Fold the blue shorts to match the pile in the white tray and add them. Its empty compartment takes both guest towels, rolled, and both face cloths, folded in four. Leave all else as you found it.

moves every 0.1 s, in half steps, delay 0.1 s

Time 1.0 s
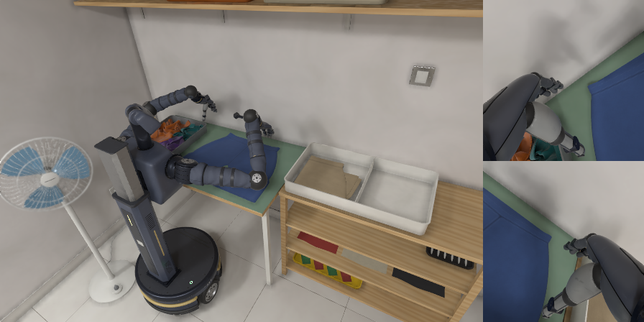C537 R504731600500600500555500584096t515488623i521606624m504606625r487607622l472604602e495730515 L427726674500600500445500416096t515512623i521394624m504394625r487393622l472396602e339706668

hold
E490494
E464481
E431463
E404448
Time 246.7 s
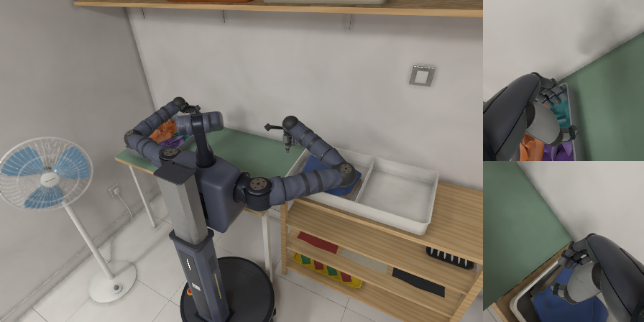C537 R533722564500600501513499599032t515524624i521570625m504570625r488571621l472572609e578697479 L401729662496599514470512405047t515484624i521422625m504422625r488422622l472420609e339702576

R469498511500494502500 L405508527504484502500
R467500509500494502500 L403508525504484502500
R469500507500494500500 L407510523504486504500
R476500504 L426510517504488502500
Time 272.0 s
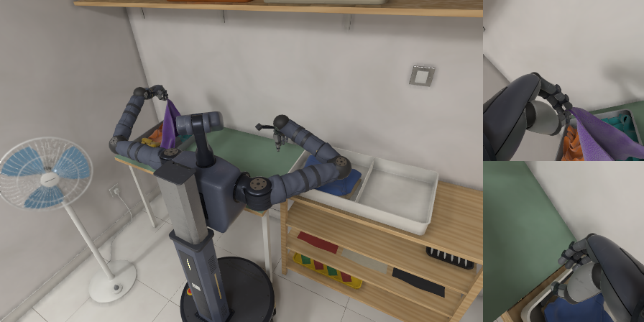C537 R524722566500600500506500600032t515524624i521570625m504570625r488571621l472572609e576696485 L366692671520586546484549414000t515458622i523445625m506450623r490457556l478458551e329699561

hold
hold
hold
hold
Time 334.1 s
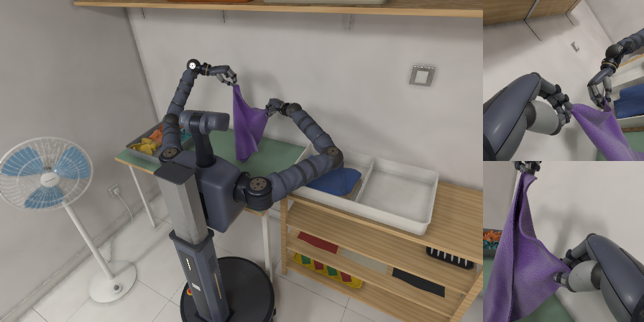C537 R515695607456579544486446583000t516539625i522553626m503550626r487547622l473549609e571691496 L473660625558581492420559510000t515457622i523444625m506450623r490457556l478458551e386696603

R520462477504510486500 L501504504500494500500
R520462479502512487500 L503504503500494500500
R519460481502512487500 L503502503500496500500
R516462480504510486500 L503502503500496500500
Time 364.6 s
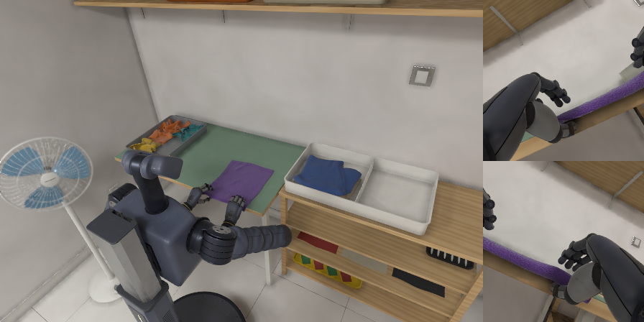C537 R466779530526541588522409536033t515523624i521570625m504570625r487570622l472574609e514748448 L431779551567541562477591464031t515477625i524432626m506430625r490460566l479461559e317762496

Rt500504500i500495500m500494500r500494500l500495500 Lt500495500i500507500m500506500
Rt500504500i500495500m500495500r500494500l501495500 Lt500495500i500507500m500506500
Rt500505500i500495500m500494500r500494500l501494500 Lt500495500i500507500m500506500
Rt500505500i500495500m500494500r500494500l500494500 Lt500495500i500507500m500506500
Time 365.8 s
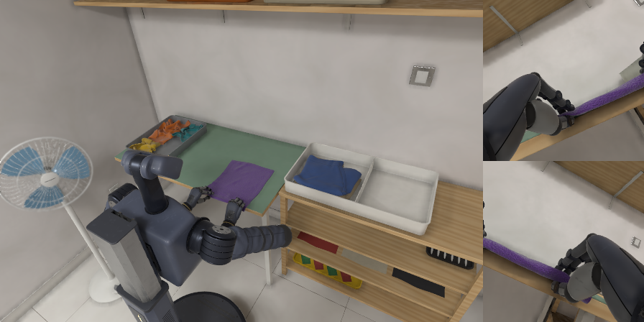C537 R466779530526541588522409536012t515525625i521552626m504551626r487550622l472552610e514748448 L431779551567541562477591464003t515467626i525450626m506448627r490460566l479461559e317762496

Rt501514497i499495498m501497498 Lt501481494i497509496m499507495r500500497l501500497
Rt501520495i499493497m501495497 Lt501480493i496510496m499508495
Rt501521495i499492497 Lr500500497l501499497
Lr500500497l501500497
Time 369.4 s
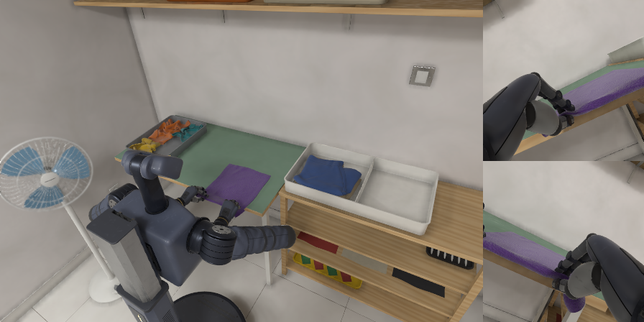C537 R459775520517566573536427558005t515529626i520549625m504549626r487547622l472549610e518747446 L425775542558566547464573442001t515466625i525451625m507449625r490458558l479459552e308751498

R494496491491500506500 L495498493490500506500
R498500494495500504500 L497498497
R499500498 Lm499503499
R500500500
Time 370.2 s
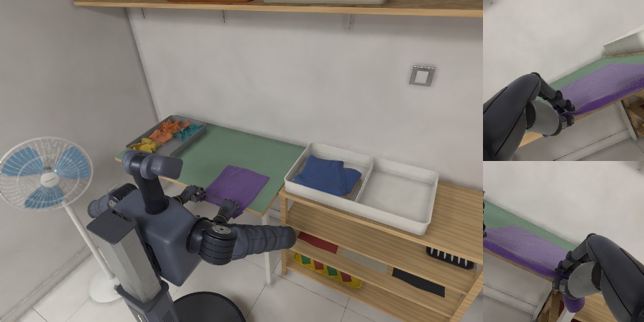C537 R458774518513573567540435564005t515529626i520549625m504548626r487547622l472549610e519746445 L424774540554574540459565436001t515466625i525451625m506450625r490458558l479459552e307747502

R505488507481500512500e509480507 L502490506481500512500
R506488509476500514500e512476508 L505488507478500515500
R506488509474500515500e511478506 L505486507476500516500t501486496i497506498m500504498r500499499
R506488509474500515500e510480504 L505488507474500515500t501485495i497507497l500499499
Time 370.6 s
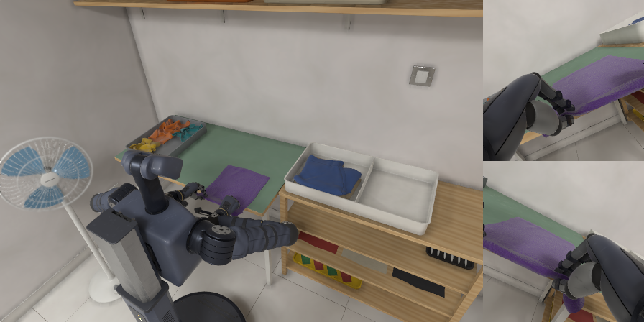C537 R459772519505584554546450574005t515529626i520548625m504548626r487547622l472549610e521742446 L424772541546584528454550427001t515466625i525451625m506450625r490458558l479459552e309743510

R508488510474500515500e510478504 L506490509474500515500t501483495i497508497m500505497r500499498
R508490510474500517500e510478504 L506492510474500517500t501482494m499506497
R509494511474500517500 L506494510474500517500t502481494i496509497l500500499
R509496511474500515500 L506494510474500517500
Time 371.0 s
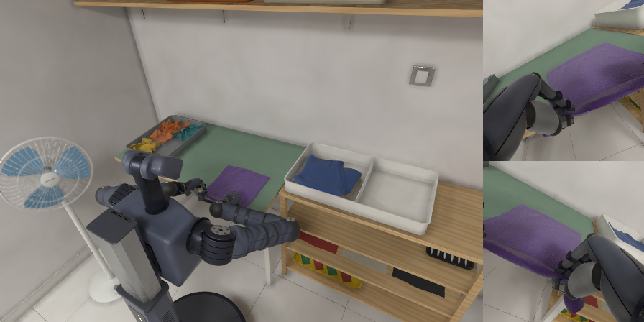C537 R460771521496592539550468580005t515529626i520548625m504548625r487547621l472549610e522739447 L425771543537592513450532420000t515466625i525452625m506450625r490457556l478458551e313740517

R509496511476500514500 L506496510474500517500
R509498511476500516500 L507498512474500515500
R510500513474500517500 L508500514474500515500
R510500515474500515500e504480509 L510500513474500517500
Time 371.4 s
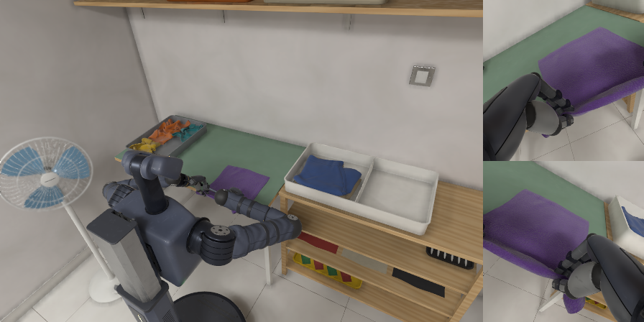C537 R461770523485597521553490584005t515529626i520548625m504548625r487547622l472549610e524736448 L426771544526597495448510415000t514466625i524451625m505451624r490457556l478458551e320740523

R511500517474500515500e504480509 L510500515474500517500
R513500516474500517500e499486509 L509500516476500514500
R513500516474500517500e498486512 L509500516476500514500t502485495i498507497m500504498
R511500517476500514500 L510500515474500517500t502487496m500503499
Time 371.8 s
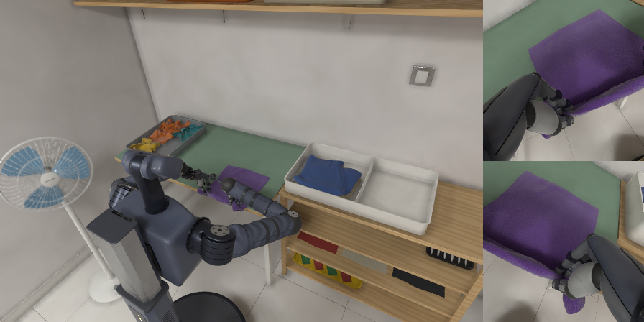C537 R463771526473596502553513584004t515529626i520548625m504548625r487547621l472549610e524732450 L428771547514596477448488416000t514466625i524451625m505451624r490457556l478458551e328740529

R511500517476500514500 L511500517474500517500t502485496
R513502516474500515500 L511500517476500516500t501489497i498505498m500502499
R513502516474500517500 L510502515476500516500r500500501l501500501
R512506514476500516500 L510506515474500515500m500502499
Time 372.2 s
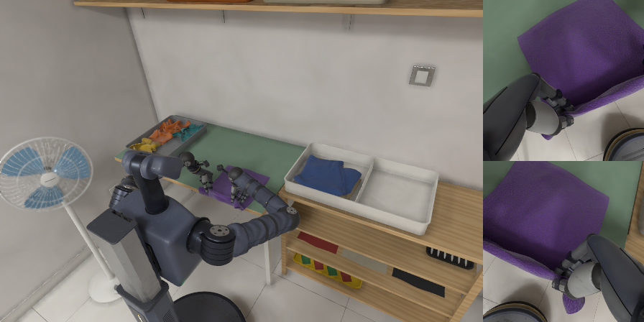C537 R465771529462591484550535579004t515529626i520548625m504547625r487547622l472549610e522730453 L430771550503591459450466420001t514466625i524451625m506450624r490457556l478458551e338740534

R510510515476500514500 L509510516474500515500
R511514517474500515500 L509514516476500516500r500501501l500501501
R511516517474500517500 L509516518476500516500
R513518516476500516500 L510518515476500516500
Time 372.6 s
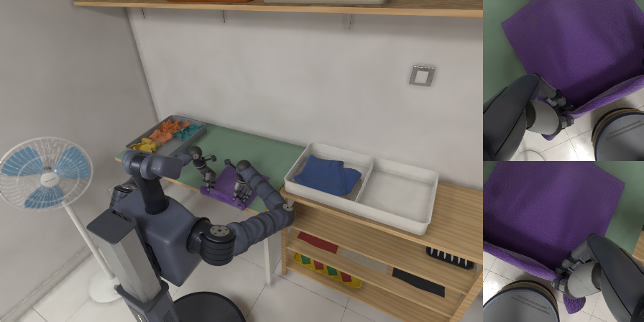C537 R467773531451581468544555571004t515529626i520548625m504547625r487547622l472549610e519730458 L432773552493581442456445429001t514466625i524451625m506450624r490458557l478459552e349740537

R509516511481500512500 L509516511481500512500
R505510507488500507500 L505510507488500507500
R503504503 L501504504493500505500
R500500500498500501500
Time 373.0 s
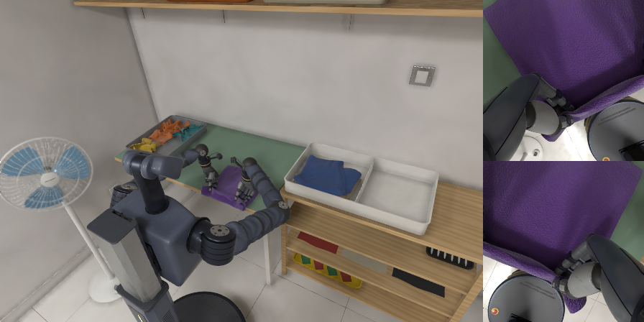C537 R468775533445572458539567563004t515529626i520548625m504547625r487547621l472549610e514730462 L433775554487572432461433437001t514466625i524451625m506450624r490458558l478459552e357740539

R500500500
hold
hold
R502500499t501516495i500497499m500500499r500504501l500504500 Lt501492497i500501499m500498500r500500502l501500502
R503498501t501507497i501509501m500510500r500508500l499510500 L501498502t501499499i500491501m501490501l501501504
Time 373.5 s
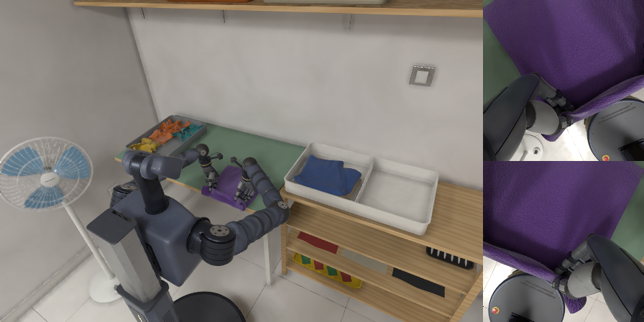C537 R468775534445572458539567563004t515529626i520548625m504548625r487547622l472549610e514730462 L433775554486572432461433437001t514466625i524451625m506450624r490458558l478459552e358740539

R503498503t500501499i501515502m500511499r500519502l500516500 L501498504t501504499i500489500m501486501r500501506l500501503
Rt500498499i500512499m501513499r500515500l500512500 L503498503t500506500i500485501m500487501r499500504l501502503
R501498502t499496500i500512499m501511500r500508499l500508500 L503498501501500497500i499490499m500493500r499500503l500501503
R503498503i500505499m500507501r500503499l501504500 L503498501i499495500m500495501r500500502
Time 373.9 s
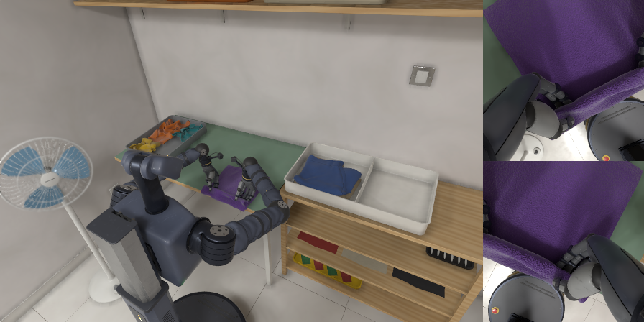C537 R469775534445572458539567563016t515530624i521561625m504561624r487564622l472565610e514730463 L433775555486572432461433437017t515470625i524437626m506438625r490459563l479461557e358739539

Rt500499500i500502500 L501500504
R501500504m499503501 L501500504i500501500m500497501l500500502
Lm500497501r500501501
Rm500503501 L501500502
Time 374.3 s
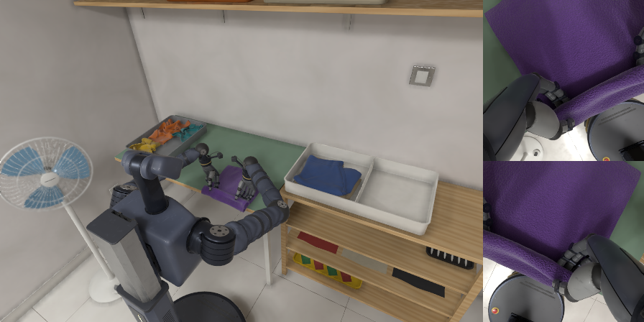C537 R469775534445572458539567563021t515529624i521565625m504564625r487565622l473567610e514730463 L434775555487572432460434437021t515471625i523435625m506436625r490459565l478461559e358739539

Rr501500500 Lm500497501
Rt500501500i500501500m500502501r501498500l500497500
R503500501t500503500i500499500r500496500l500495500 L503500501t500503500i500496500m500493500
R509500511t500499500i500503500m500504500r499500500l499500500 L509500511t500512500i500488500m500483500
R516500524502500499500t500491500i500509500m500510500r500510500l499510500 L517500526t500513500i500487500m500479499
R519498531t500485500i500513500m500513500l500513500 L523498536m500479500
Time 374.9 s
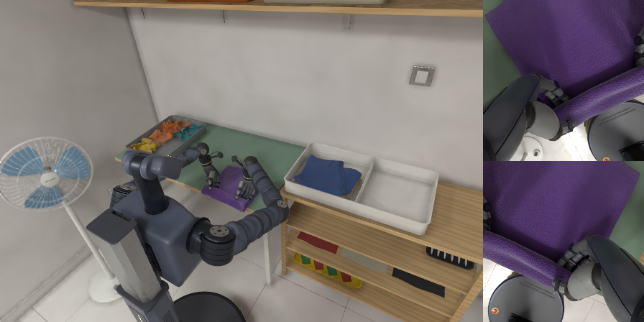C537 R470775535445572458539567563020t515530624i521565625m504565625r487563622l472564610e513729463 L434774556487572432460434437028t515475625i524431625m506432625r490460566l478461560e360739540

R520494533503500497500m500513500r500511500l500513500 L526496537504500499500i500496500m500481500
R517482526512500493500m500512501r500509500l501508499 L520484529512500493500m500483501
R511468517521500487500m500509501 L512472519521500487500
R506456509527500482500e531478481 L504456511528500484500e465486503
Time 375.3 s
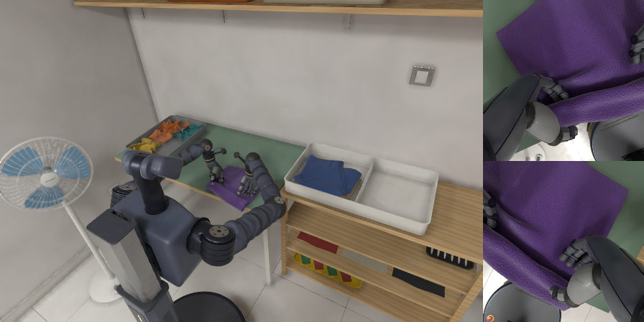C537 R474772542448577463542561567049t515516624i521578625m504580625r487578622l472580609e513726465 L439772563489577437458439433052t515485625i524422625m506413624r490460566l478461560e364736541

R500452500531500481500m500499500 L500450500531500481500m500504501
R495460493531500481500m500497500 L495460493531500481500m500510501
R490474487529500482500 L492476486529500482500m500511501
R487484479529500482500m500498500 L487484479529500482500m500507500
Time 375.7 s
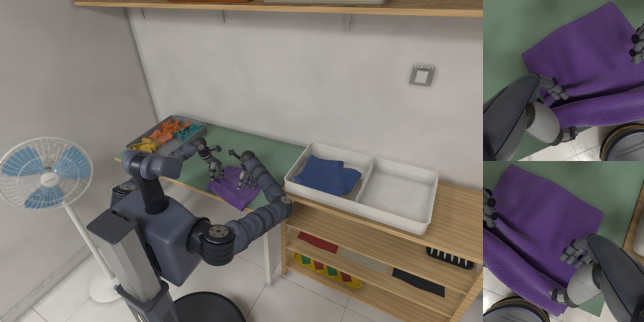C537 R475764543459589479548541577050t515515624i521578625m504581625r488580622l473581609e518723461 L440764564499589454452459422052t515485625i524422625m506414625r490460566l478461560e356735541

R483486474531500481500 L483484474530500479500
R478486468531500481500 L479486470530500479500
R477490464529500482500 L478488466531500481500
R477494464529500482500 L477492464529500482500
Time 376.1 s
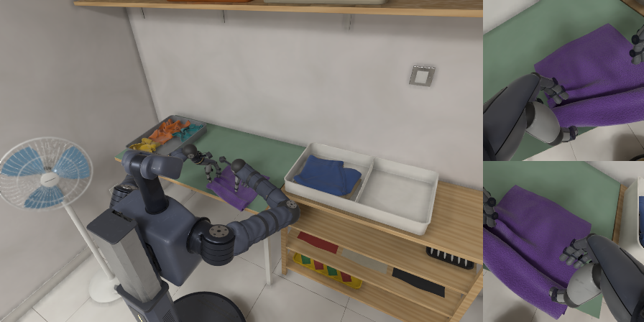C537 R472761538473596501553514584049t515515624i521578625m504579625r488580622l473581609e523724455 L437761560513596475448485416049t515485625i524422625m506421625r490460566l478461560e342737537

R478496466529498482500e510506483 L477496464529502482500
R478498468531498481500 L478500468529502482500
R479500470531500481500 L479502470529500482500
R479506470529500482500 L479506470531500481500
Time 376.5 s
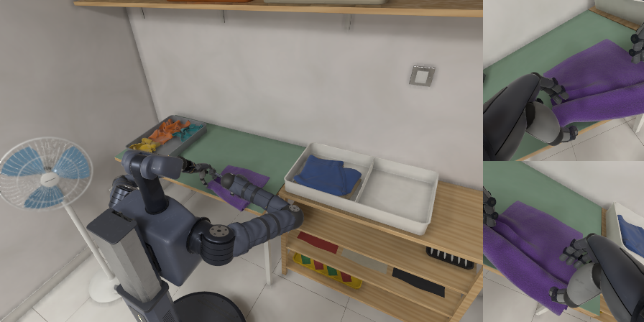C537 R468760532486596523552487584049t515515624i521578625m504579625r488580622l473581609e526726451 L433760553526596497447512416049t515485625i524422625m506421625r490460566l478461560e328737530

R479510470529500482500 L481510469531500481500
R481514469531500481500e491526495 L481514469529500480500
R479518470531500481500 L479516470530500479500
R481518473531500481500 L480518471531500481500e459508452
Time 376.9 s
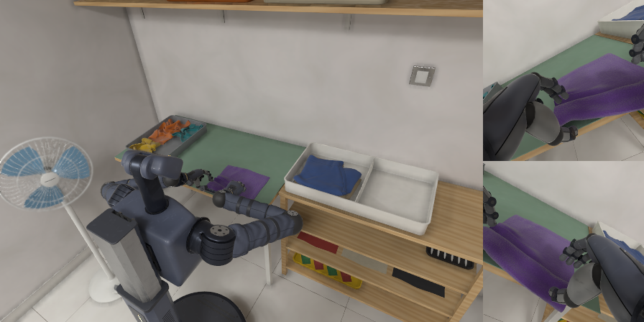C537 R464761526500589545549461578049t515515624i521578625m504579625r488580622l473581609e525732449 L429761548540590519451538422049t515485625i524422625m506421625r490460566l478461560e317739521

R483520474529500482500 L483520474531500481500e465514451
R486524476529500482500 L487522477531500481500e472524447
R487526479531500481500 L488524481531500481500e479532442
R487532484531500481500 L487532484531498481500e485540437
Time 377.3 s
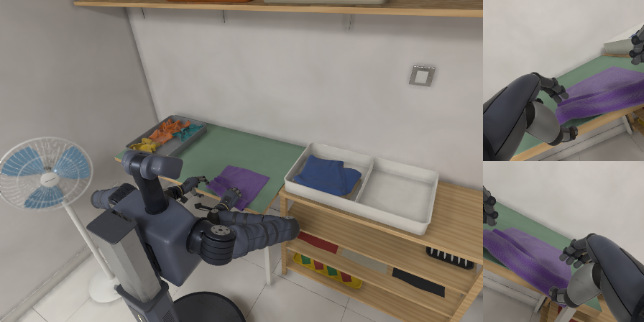C537 R460765521511576564541438567049t515515624i521578625m504579625r488580622l473581609e521739448 L425765542552576538458562433049t515485625i524422625m506421625r490460566l478461560e309742510

R490538487531500481500 L488540486533498480500e493544434
R493544488531500481500e477544486 L491544489533500480500e500546435
R494544491531500481500e474554474 L494544491531500481500
R501538502524500486500e482548471 L503538503524500486500
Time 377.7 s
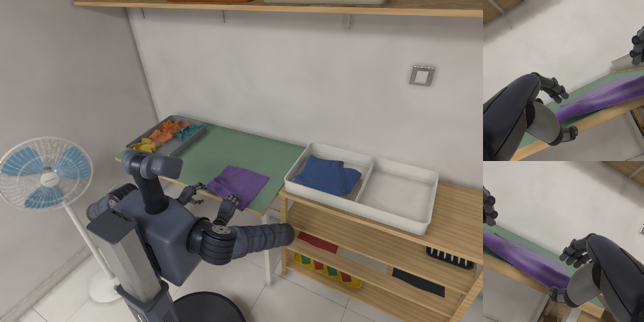C537 R458773518522554581529417548049t515515624i521578625m504579625r488580622l473581609e515750445 L423773540563555555470583452049t515485625i524422625m506421625r490460566l478461560e307753494

R510530513519498488500e488532475 L512530514520500490500
R515520522512500493500 L515520522514500492500
R515512522507500495500 L515512520507500495500
R510504513 L510504513
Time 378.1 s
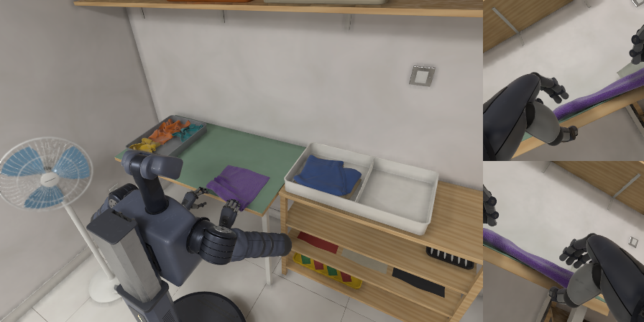C537 R460778521526542587523410537049t515515624i521578625m504579625r488580622l473581609e513755442 L425778542566543561477590463049t515485625i524422625m506421625r490460566l478461560e311758493

R504502505 L504500505502500499500
L500498500
hold
L498498501498500501500t500505500i500495500m500496500
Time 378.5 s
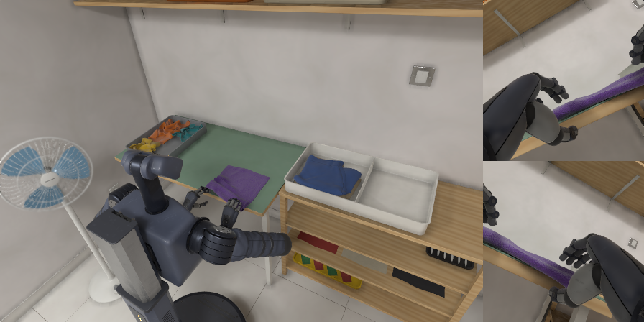C537 R461779523526541587522409536049t515515624i521578625m504579625r488580622l473581609e513754443 L426779544567541562478591464049t515485625i524422625m506421625r490460566l478461560e313759493

L499488503493500505500t500513500i500487500m500488500
L500474504488500507500t500515500i500486500m500486500
L502460506481500512500
L503454507476500514500
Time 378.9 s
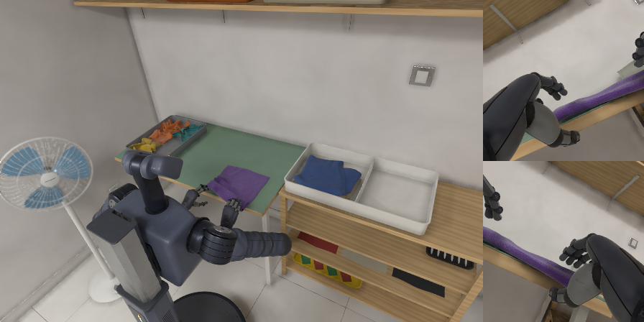C537 R461779523526541587522409536049t515515624i521578625m504579625r488580622l473581609e513754443 L426775545565548559474587458074t515498625i524408626m506409626r490460566l478461560e310756494

L506458509472500516500
L506470510473500518500
L508482514475500519500
L509490518476498520500
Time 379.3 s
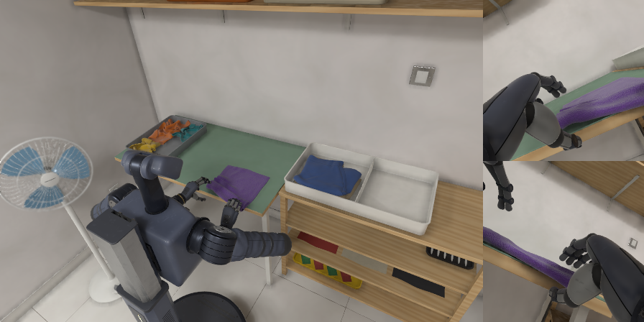C537 R461779523526541587522409536049t515515624i521578625m504579625r488580622l473581609e513754443 L427768546558566548464573443079t515501625i524407625m506406625r490460566l478461560e310750504

L513494523475496523500
L517494526475496523500
L519496531474498521500
L520496533474498521500
